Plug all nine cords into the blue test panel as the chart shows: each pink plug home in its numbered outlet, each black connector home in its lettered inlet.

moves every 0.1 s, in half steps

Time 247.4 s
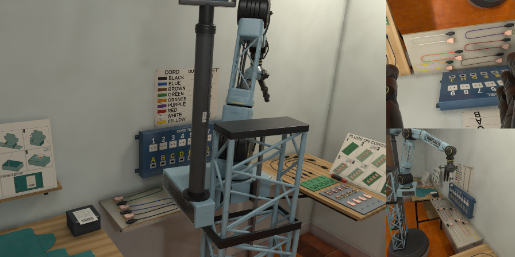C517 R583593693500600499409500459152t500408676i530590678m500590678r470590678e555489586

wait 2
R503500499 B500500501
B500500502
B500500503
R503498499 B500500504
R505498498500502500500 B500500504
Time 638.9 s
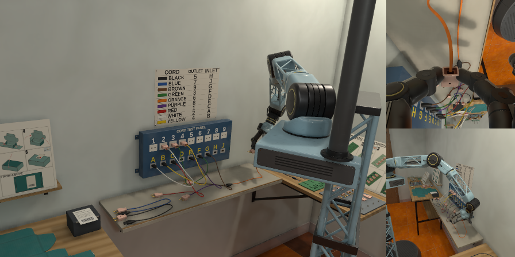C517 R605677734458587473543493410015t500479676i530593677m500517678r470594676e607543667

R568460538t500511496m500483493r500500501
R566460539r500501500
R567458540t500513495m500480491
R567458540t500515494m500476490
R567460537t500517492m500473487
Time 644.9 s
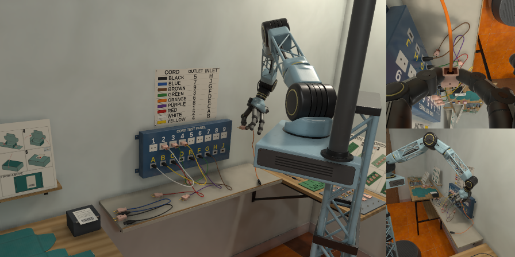C517 R584636725458587473545493411014t500480675i530594676m500517677r470594676e593507655

R503408495497496501500
R503410495498496499500
R504410493498496499500
R504410493
R503412495499496502500
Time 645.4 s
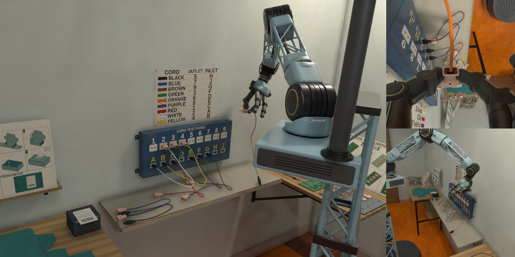C517 R584612723459587471547493412014t500480675i530594676m500517677r470594676e592493647

R503412495
R503412495500496500500e508462473
R503410495
R504412493
R493430487497498501500t500519492m500471486
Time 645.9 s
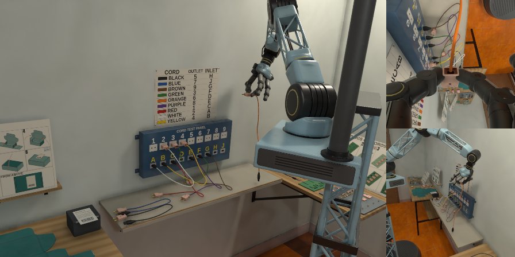C517 R585588722460587471549493413014t500480675i530594676m500517677r470594676e593482638

R481450480497496501500t500521491m500468484
R471474475
R467492473t500516493i500499501m500474488r500499501
R467500473t500510496i500497501m500483493r500497501
R467502473t500509497i500498501m500485494r500498501
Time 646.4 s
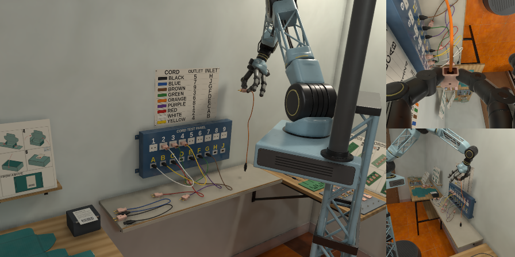C517 R577584715460586469550493414015t500479675i530592677m500517677r470593677e590476632

R467502473i500499500
R468500471i500502499r500502499
R467502473
R471502475
R481500485
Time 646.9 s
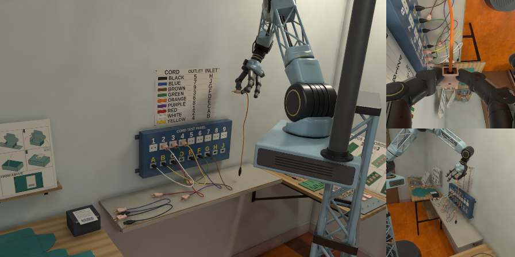C517 R569584708460586469550493414015t500479676i530593676m500517677r470594676e586471627

hold
hold
hold
R501500498
hold
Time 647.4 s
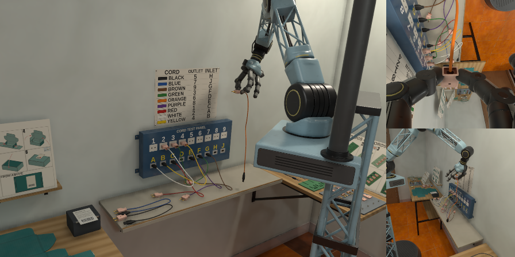C517 R569584708460586469550493414015t500479676i530594676m500517677r470594676e585471626

hold
R488500489e502492492
R473502478
R467504473
R469510474
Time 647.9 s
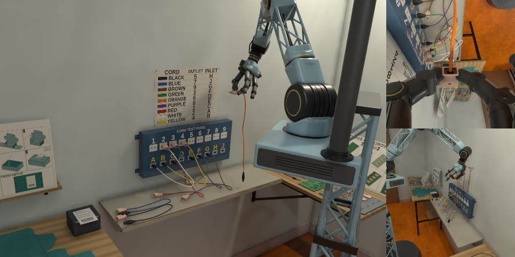C517 R563585704460586469550493414015t500479676i530594676m500517677r470594676e585469624

R480526482
R490538492
R496544498
R501546503
R511548506
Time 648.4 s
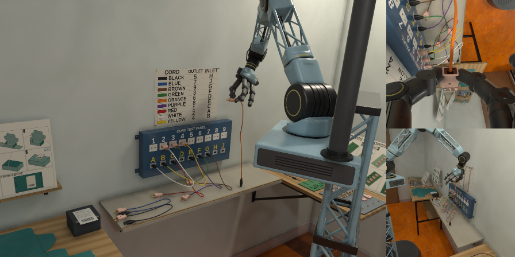C517 R562596702460586469551493414015t500479676i530594676m500517677r470594676e582471626

R519552511
R530552516
R537552520
R542552523e521534537
R542554523e523536538
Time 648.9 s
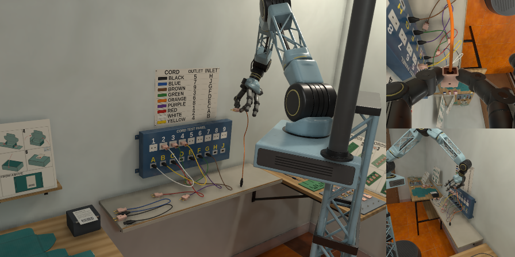C517 R571610707460586469551492414015t500479676i530594676m500517677r470594676e585480635

R542554523
R539554524
R539554524
R539556524
R535562524
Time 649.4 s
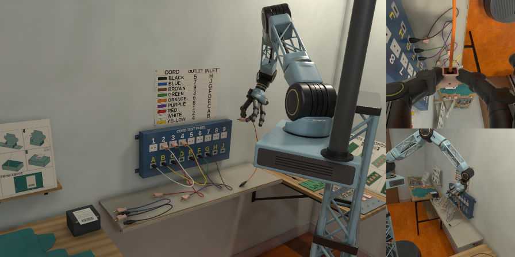C517 R581626714460586469551492414015t500479676i530594676m500517677r470594676e590492646

R530568524501504498500
R522574526t500511496i500501500m500484494
R516580525502504501500t500514495m500480492e519560536
R512584525502504501500t500516494m500477490e520564534
R512584525503506499500t500518493m500474488e514566533
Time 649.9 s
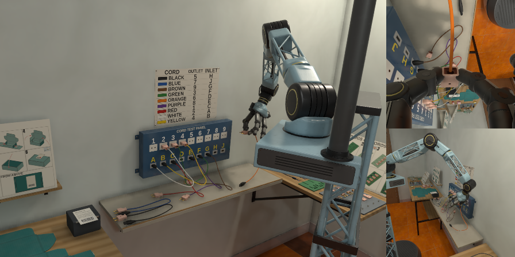C517 R587647721459586470548492413014t500479676i530595676m500517677r470594676e594509656

R510584524t500520492m500471486e511566529
R510582524500504500500t500522490m500468483
R512584525500506500500
R511584526
R510584524503504499500
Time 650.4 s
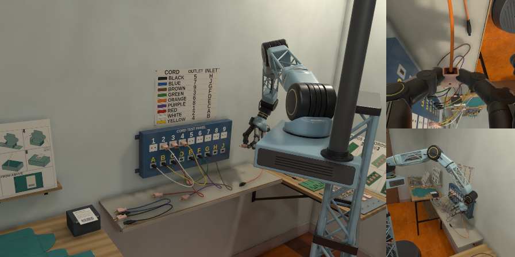C517 R589670727458586471545492411014t500480675i530595676m500517677r470594676e598530664

R510580524503506499500
R510566519
R507548513e516544509
R503524506
R501506503502502501500t500516493i500499501m500474488r500499500
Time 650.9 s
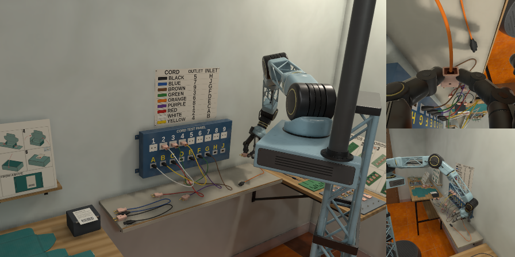C517 R591684731458586472543492410014t500480675i530595676m500517677r470594676e601545667

Rt500513495i500498501m500478491
Rt500509497m500485495r500499501
Ri500499500
Rm500485494r500501500
R495512502500502500500i500501499
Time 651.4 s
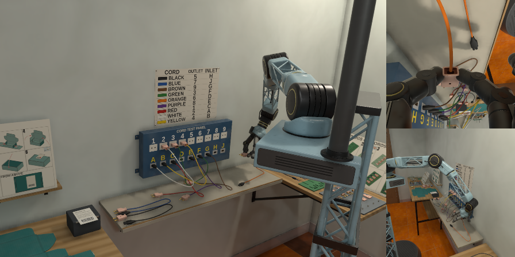C517 R591683731457586473542493410015t500479676i530593677m500518678r470593677e601545667

R485532506498508499500
R476552510496512498500t500507497m500488495
R470564513496514498500t500506498i500501500m500491497
R467568514496516498500t500505498
R467568514496516498500t500506498
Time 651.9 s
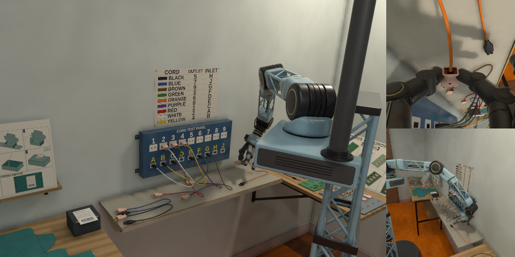C517 R584699734456586475531488406016t500479676i530594676m500518678r470594677e599559668

R469568515498516499500m500490496
R469568515499516497500t500507498m500489496
R474562513499514497500t500508497m500488495
R482554508498510499500m500487495e506558494
R491544504500506500500m500488495
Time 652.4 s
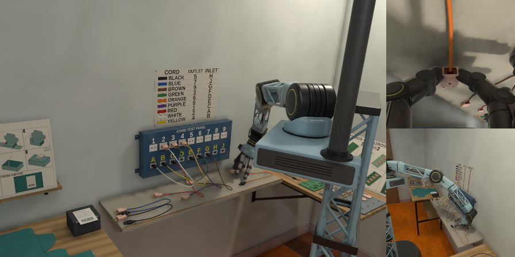C517 R577716738455586477520485403015t500479676i530594676m500517678r470594677e597578667

R498534504
R499522502t500504499m500494498
Rt500499501m500499500
R502514496t500497501
Rt500496501m500498499
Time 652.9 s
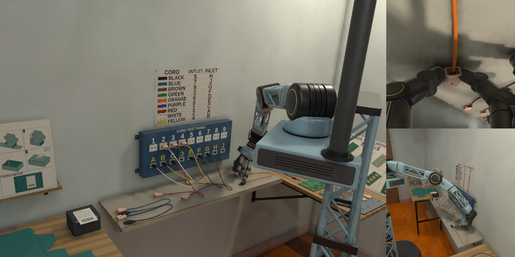C517 R577718738454586479520487403017t500481674i530594676m500522679r470594677e598582667

Rm500498499
Rt500494502m500498499
Rt500490502i500502499m500502499r500502499
Rt500484503i500515492m500507499r500515492
Rt500480503i500520489m500509499r500520489
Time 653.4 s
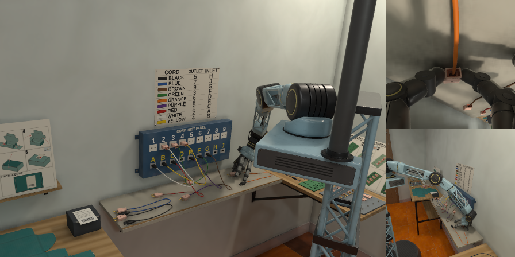C517 R577718738454586479520487403023t500480673i530602673m500525678r470601673e598582667

Rt500478504i500522486r500522486
R501512498t500477504i500516489m500503500r500516489
Rt500478504i500511491r500511491
Rt500478504i500507494r500507494
Rt500478504
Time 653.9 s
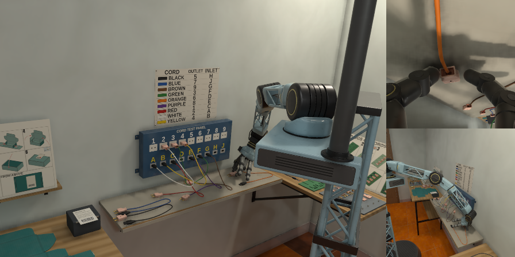C517 R577718738454586479520487403036t500471673i530620661m500530678r470623658e598581667

Rt500478504i500503497r500503498
Rt500478504
Rt500479505i500503497
Ri500503497
R498504499t500480505
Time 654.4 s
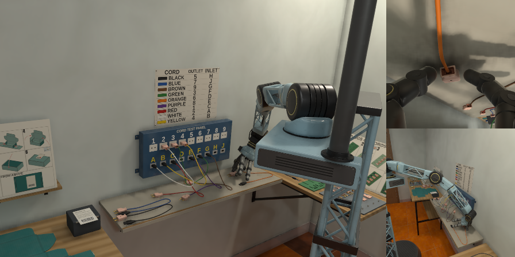C517 R577717738454586480520488403041t500466675i530619662m500530678r470625657e598580667

R498486499i500503497
R502464492496496500500t500486503i500503497
R509444480497492501500t500501500i500503497
R519436465498486504500t500514498i500503497
R531446448497478505500t500517497i500504496e514430503
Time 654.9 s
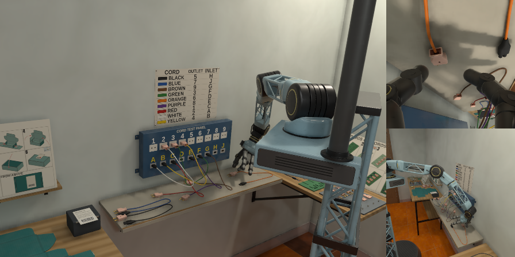C517 R580706732454585475527487405050t500457678i530616665m500530678r470625657e597567668

R537452438498472508500t500514497
R539452434498472508500i500506495
R536450435498472508500t500504499
R535452437496472507500
R533460445496476507500i500505496
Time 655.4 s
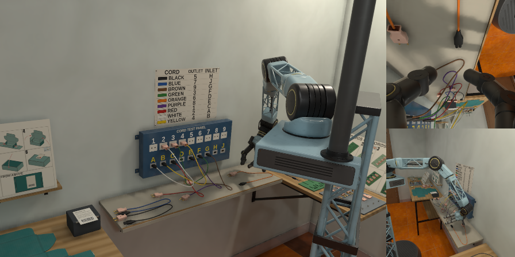C517 R590693715456582464551489414040t500467676i530618663m500530678r470625657e601549667

R526470457497480505500i500505496
R515482474498488504500i500505496
R506492489i500505496
R502498496497498501500
hold
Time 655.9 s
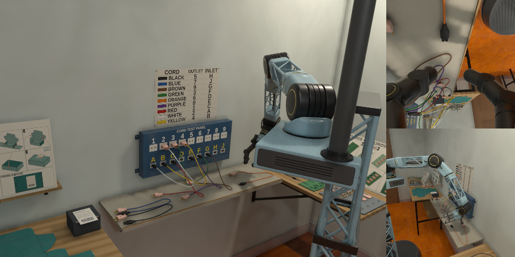C517 R592690711456580459557490418039t500468676i530623658m500530678r470625657e602545667

hold
Rt500497501i500502498m500503501
Rt500483506m500517505
Rt500461506m500539505
Rt500447500m500547501
Rt500454496m500544496
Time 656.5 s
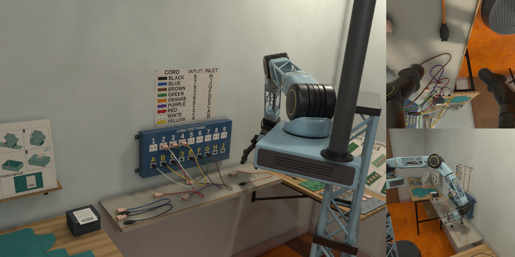C517 R592690711456580459557490419103t500437682i530623659m500563684r470625657e602545667

Rt500471494
hold
Rt500494497
Rm500502499
Rt500501499i500502498m500498499
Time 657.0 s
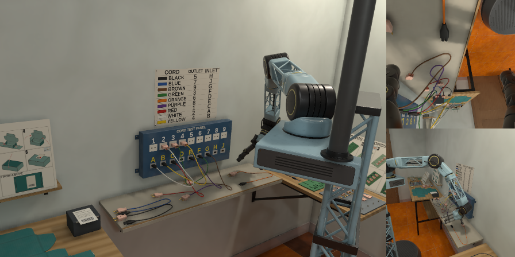C517 R592690711456580459557490419152t500409676i530623659m500590679r470625657e602545667

R500502500t500505499m500494499
Rt500509500m500491500
R498504499t500510500m500490500
Rt500510500m500489500
R498504499499498502500t500508500m500489500
